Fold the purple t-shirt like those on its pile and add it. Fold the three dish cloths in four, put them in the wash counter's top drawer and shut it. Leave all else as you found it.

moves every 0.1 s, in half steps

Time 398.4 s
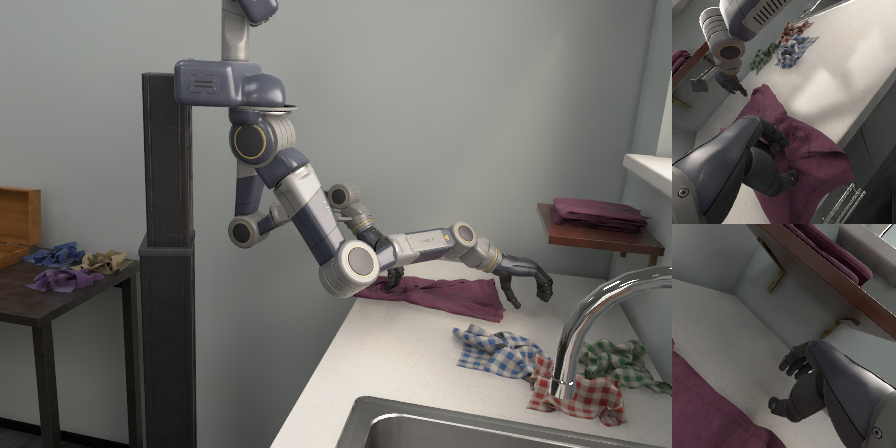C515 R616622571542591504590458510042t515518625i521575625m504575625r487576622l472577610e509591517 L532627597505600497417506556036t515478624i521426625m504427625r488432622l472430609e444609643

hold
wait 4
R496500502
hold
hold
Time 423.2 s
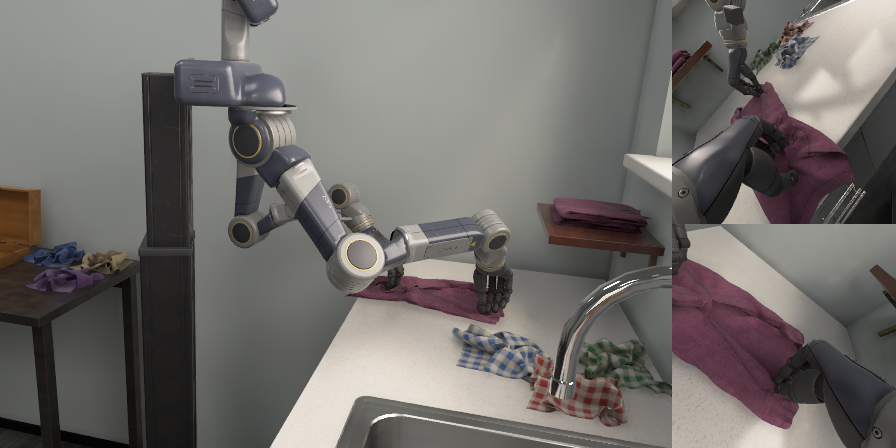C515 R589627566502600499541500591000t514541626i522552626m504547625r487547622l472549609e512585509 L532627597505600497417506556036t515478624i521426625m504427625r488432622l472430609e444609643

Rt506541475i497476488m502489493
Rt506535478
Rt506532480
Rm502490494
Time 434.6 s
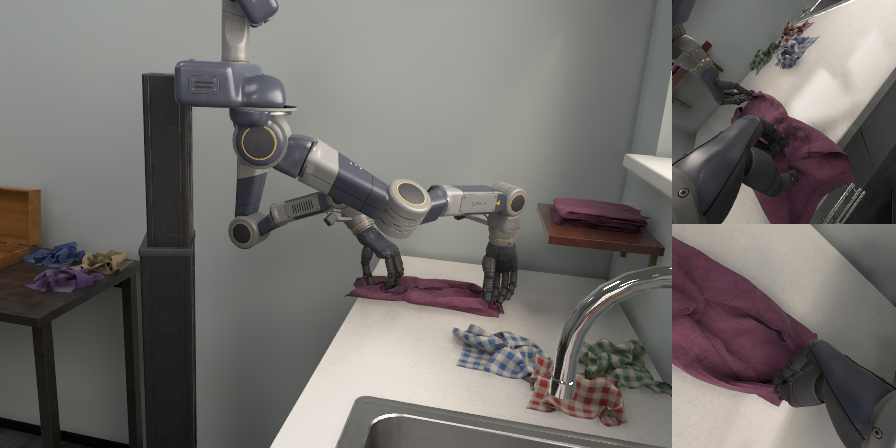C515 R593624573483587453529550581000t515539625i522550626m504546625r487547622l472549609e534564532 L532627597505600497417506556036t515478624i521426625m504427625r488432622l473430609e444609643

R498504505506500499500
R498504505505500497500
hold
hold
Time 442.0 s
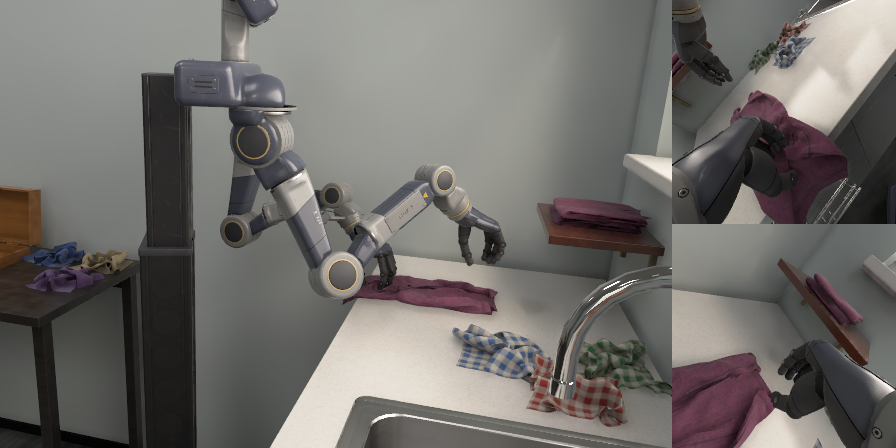C515 R586601577513599505593486535026t515526624i521567625m504568625r488568621l472570609e503598526 L528627598505600497417506556036t515478624i521426625m504427625r488432622l472430609e439609642

Re486514545
Re486512545
Re488510544
Re489508541
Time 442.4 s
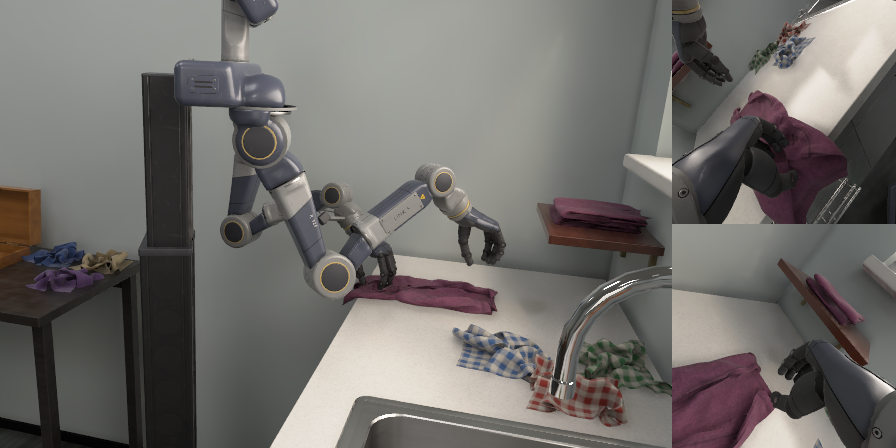C515 R586601577513599505593486535026t515526624i521567625m504568625r488568621l472570609e500600536 L528627598505600497417506556036t515478624i521426625m504427625r488432622l473430609e439609642

Re489504541
Re489502541
Rt500499500i500501500m500501500r500501500l500501500e491502540
R493500499t500494500i500506500m500505500r500506500l500506500e489504528 L496502502i500501500r500499500
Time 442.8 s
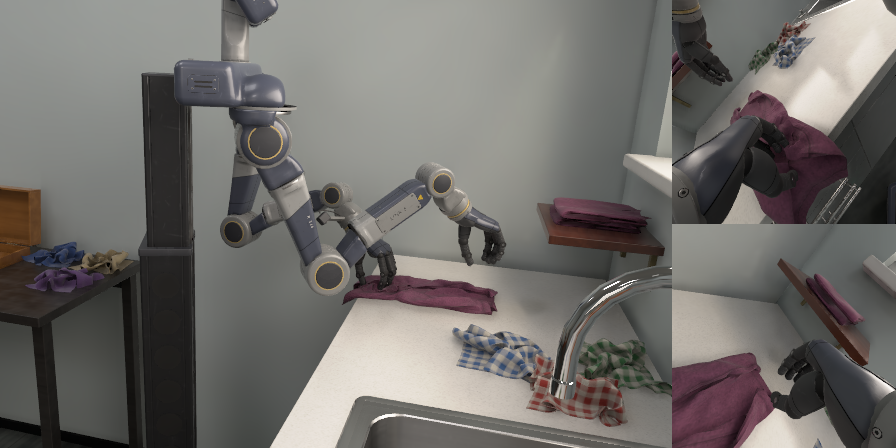C515 R586601577513599505593486535027t515526624i521568625m504568625r488569621l472571609e498601545 L528627598505600497417506556036t515478624i521426625m504427625r488432622l473430609e439609642

R487498495e487506511 L496496502t500501500r500497500l500497500
R475498490501502497500 L497484499t500502500r500495500l500495500
R462498485502504495500r500501500 L497470499r500495500l500495500
R446498484503504492500m500501500 L497460499r500497500
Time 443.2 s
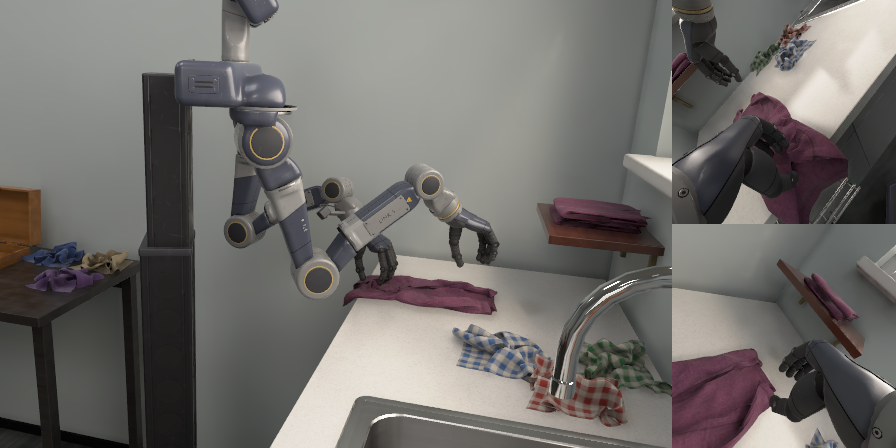C515 R580601574516599506593483533037t515521624i521573625m504573625r488574621l472576609e492604545 L527623598505600497417505556038t515479624i521427625m504427625r487427622l472425609e441609643

R432498484503506492500 L498458501
R424500486504506489500 L495466504496500495500
R424504490505504487500 L495476512493502490500
R421508494505504487500 L494482521491502487500
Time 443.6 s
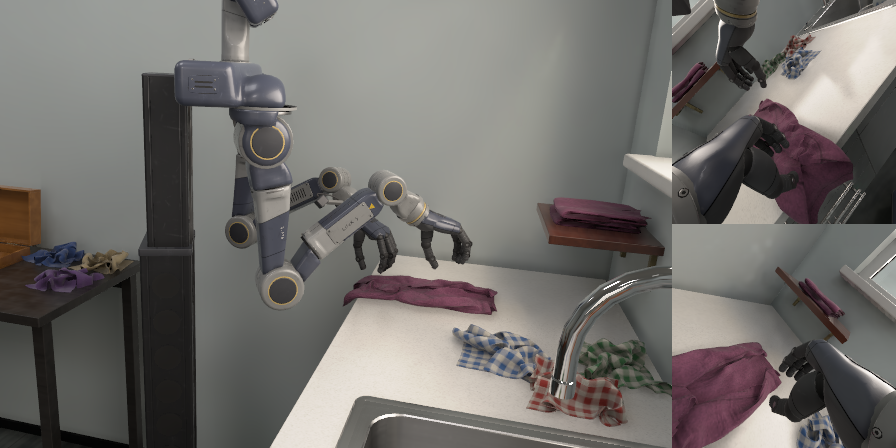C515 R564602572525596508592474529038t515520624i521573625m504573625r488574621l472576609e474608540 L527616600509599494418511556038t515479624i521427625m504427625r487426622l472424609e442609643

R420510495503506488500 L492484529491502487500
R420512499503504488500 L490488534489502487500
R420514501505504487500 L489490537489502487500
R422516505504504485500 L488494535491502487500
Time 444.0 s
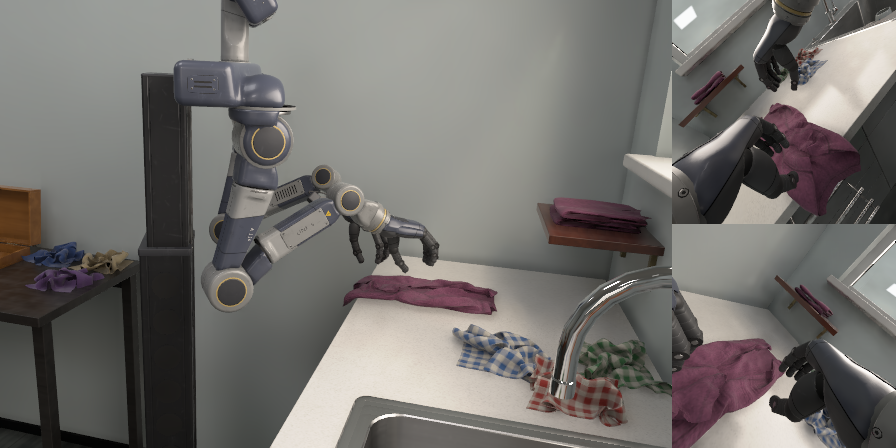C515 R547604571535593510590463525038t515520624i521573625m504573625r488574621l472576609e449607532 L526613607519597486421524556038t515479624i521427625m504427625r487426622l472424609e432608639

R422516509504504485500 L488496530491502487500
R423516515503504488500 L485498525488502486500
R427516520504506489500 L484500521488502486500
R430516525504506489500 L483502520488502484500
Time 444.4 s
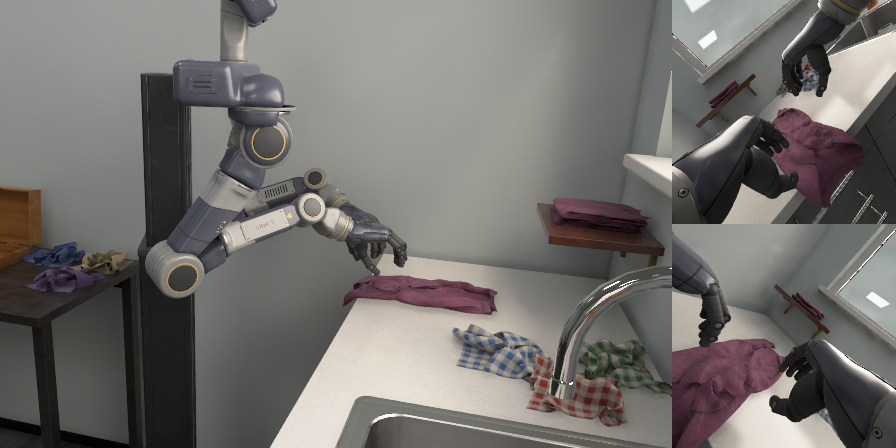C515 R531608575545589510587454520038t515520624i521573625m504573625r488574621l472576609e426596521 L523613612529593478425537555038t515479624i521427625m504427625r487426622l472424609e421604634

R433516531503504488500 L484502517488502484500
R434516537501504488500e428440508 L483502515488502484500
R436516542501504488500e452454501 L482500513489502483500
R445514542502504490500e476472492 L484502512491502487500
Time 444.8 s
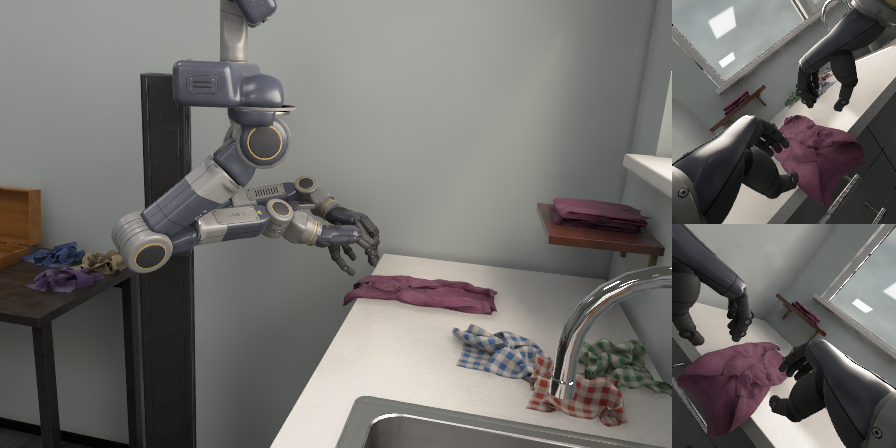C515 R517611584552585510583447517038t515520624i521573625m504573625r488574621l472576609e411584521 L520613615540586469431551552038t515479624i521427625m504427625r487426622l472424609e412600629

R456512537503504492500 L487502509490502489500
R470508526501502493500 L489500505494502492500
R481504516502502495500 L493500504497500495500
R491502509 L496500502498500496500
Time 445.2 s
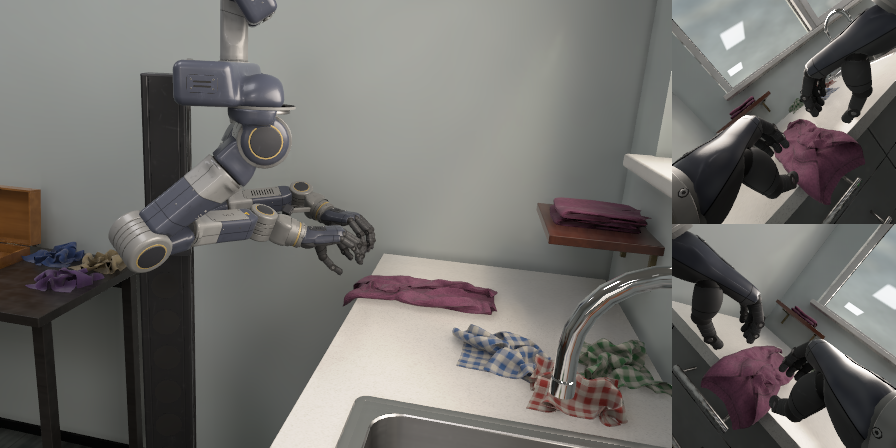C515 R511612589556582510581443514038t515520624i521573625m504573625r488574621l472576609e411583519 L518613616545582466435557550038t515479624i521427625m504427625r487426622l472424609e408597626

hold
R500500500
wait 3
L499500498
R501502497 L501500497
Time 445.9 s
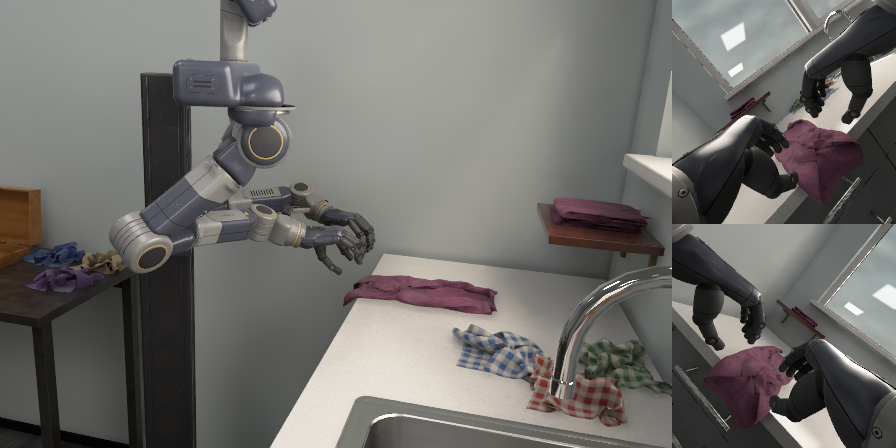C515 R511612589556582510581443514038t515520624i521573625m504573625r488574621l472576609e411583519 L518613616545582465435557550038t515479624i521427625m504427625r487426622l472424609e408597626

L501500497
hold
R500500500
hold
R502500499
R503500501 L501500502 B499500498
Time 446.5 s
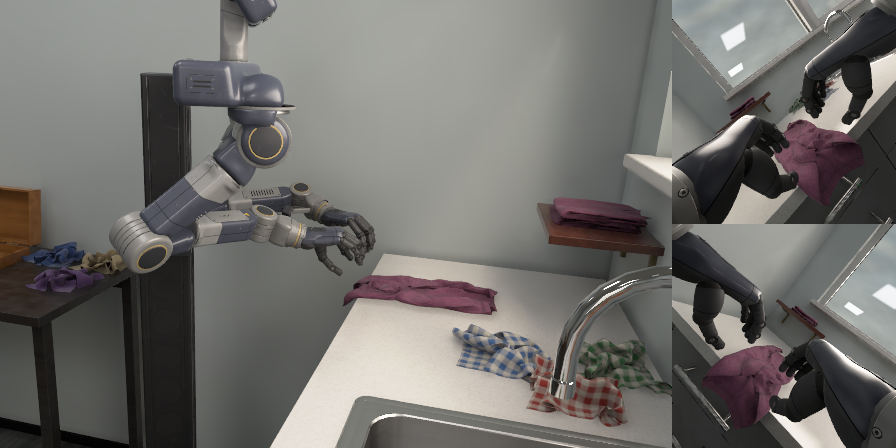C515 R512613589556582510581443514038t515520624i521573625m504573625r488574621l472576609e411583518 L518613616545582465435557551038t515479624i521427625m504427625r487426622l472424609e408597626

R506500504500498500500 L504500505500498500500 B497501496
R510500506500496500500 L507500505 B495502493
R512498507499496498500 L509498509500496500500 B493502491
R514498511499496498500 L511498513500494500500 B492503488
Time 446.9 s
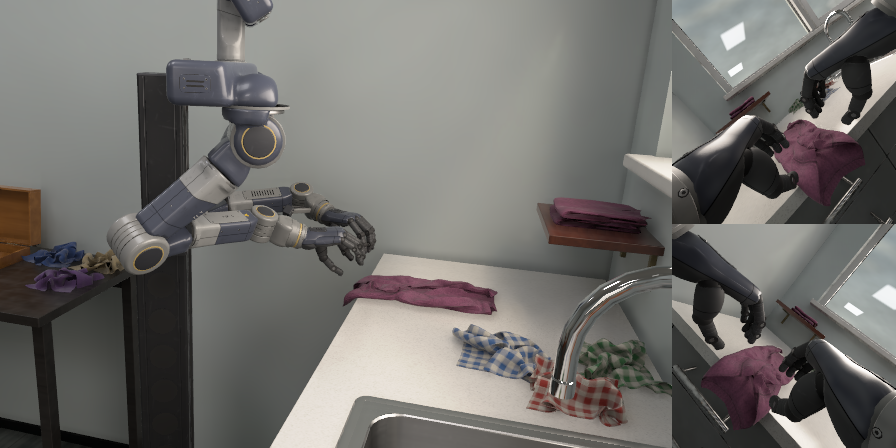C515 R512613589557582510581443515038t515520624i521573625m504573625r488574621l472576609e409584521 L518613616545582465435557550038t515479624i521427625m504427625r487426622l472424609e408598627

R517500512500494500500 L513500514500494500500 B490503486
R522500514500494500500e506512522 L514500515500494500500 B489504484
R523498515500492500500e509514522 L517500516500494500500 B487504483
R526498516500492500500 L518500518500492500500 B486505481
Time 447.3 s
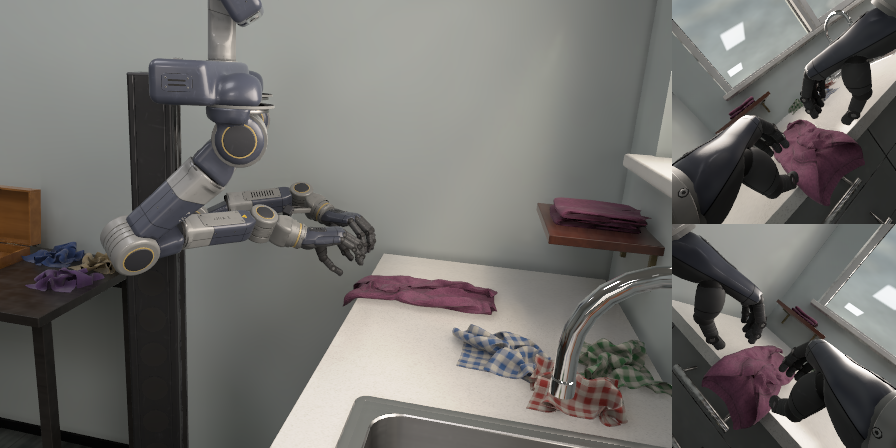C515 R512613589556582510581443515038t515520624i521573625m504573625r488574621l472576609e403587527 L518613616544582465435557551038t515479624i521427625m504427625r487426622l472424609e408599630

R526500516500492500500 L519500520500492500500 B486505480
R527500518500492500500 L519498520500492500500 B486505479
R528500517500492500500 L520498519500492500500 B485505479
R530498516500492500500 L522500518500490500500 B485505479
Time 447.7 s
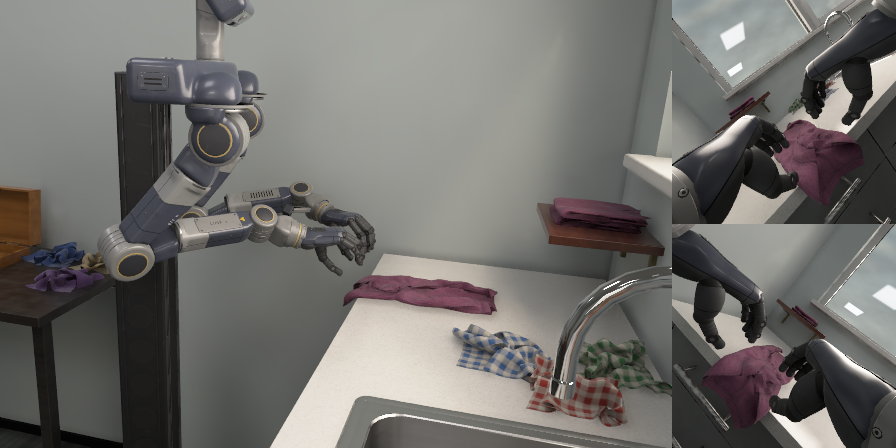C515 R512613589556582510581443515038t515520624i521573625m504573625r488574621l472576609e399593533 L518613616544582465435557551038t515479624i521427625m504427625r487426622l472424609e407601633

R528498517502492499500 L520500519500490500500 B485505479
R527500518502492499500 L520500517500492500500 B486505480
R525500515500492500500 L518500518502494499500 B486504481
R524498513500492500500 L517498516502494499500 B487504482
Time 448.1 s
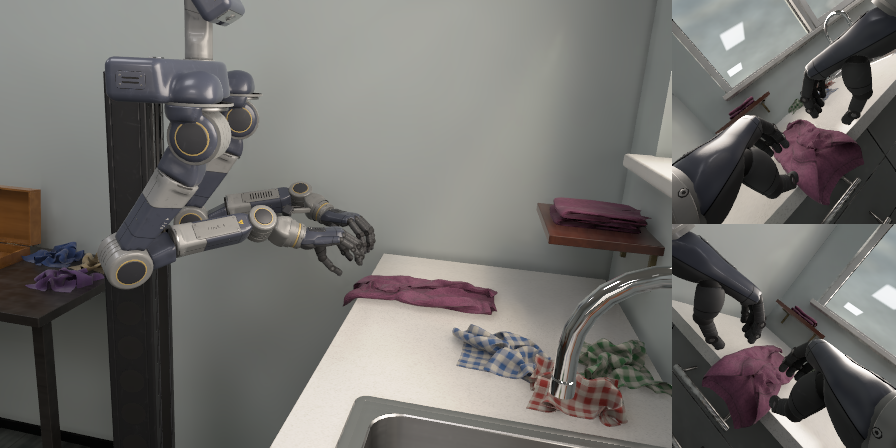C515 R511613589556582510581443515038t515520624i521573625m504573625r488574621l472576609e397599536 L518613616544583465435556551038t515479624i521427625m504427625r487426622l472424609e407603636

R521498512500492500500 L516500514500492500500 B489504484
R519500511500494500500 L512500512 B490504486
R517500512500496500500 L512500512499496498500 B491503488
R513500509500496500500 L509498509499496498500 B493502490
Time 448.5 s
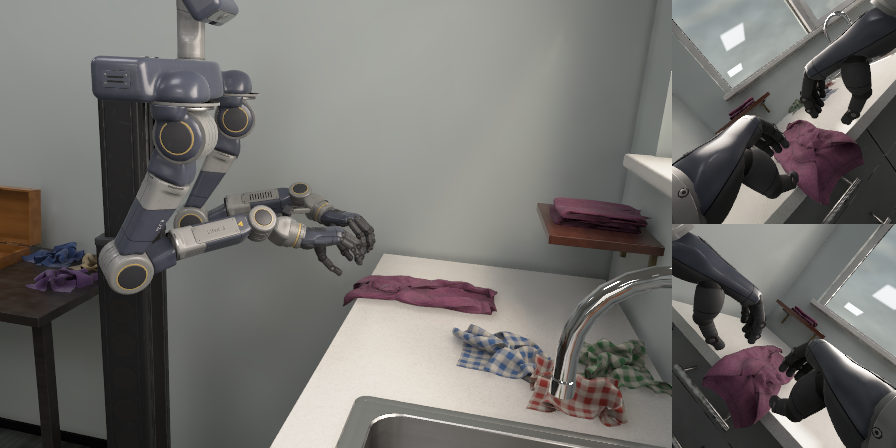C515 R511613589556582510581443515038t515520624i521573625m504573625r488574621l472576609e397602538 L518613616545582465435557551038t515479624i521427625m504427625r487426622l472424609e406604638

R509500505 L505498506500496500500 B495501493
R505500502 L504500503 B497501496
L502500499
hold
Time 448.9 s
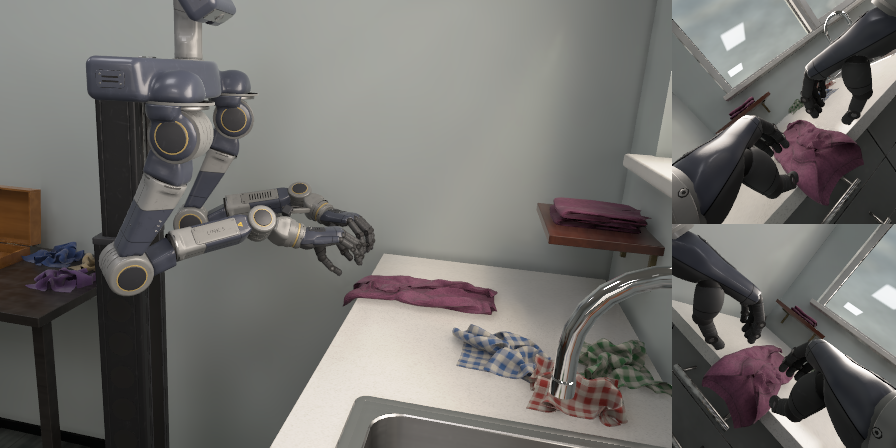C515 R511613589556582510581443514038t515520624i521573625m504573625r488574621l472576609e397603538 L518613616545582465435557550038t515479624i521427625m504427625r487426622l472424609e406604638

hold
hold
hold
R495502498t500496500i500504500m500504500r500504500l500504500 L495502503499500498500t500504500i500496500m500496500r500496500l500496500
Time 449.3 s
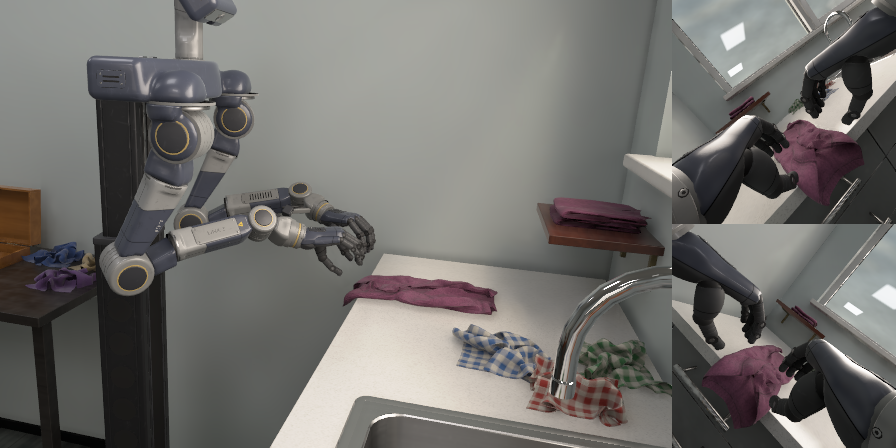C515 R511613589556582510581443514038t515520624i521573625m504573625r488574621l472576609e397603538 L518613616545582465435557551038t515479624i521427625m504427625r487426622l472424609e406604638

R490508498500502496500t500488500i500512500m500512500r500512500l500512500 L491508504498500496500t500512500i500488500m500488500r500488500l500488500
R484518499501502493500 L487518509497498495500t500512500
R479526499502502490500t500492500 L481524511494498492500
R477532498503504488500 L479530512493498490500l500498500
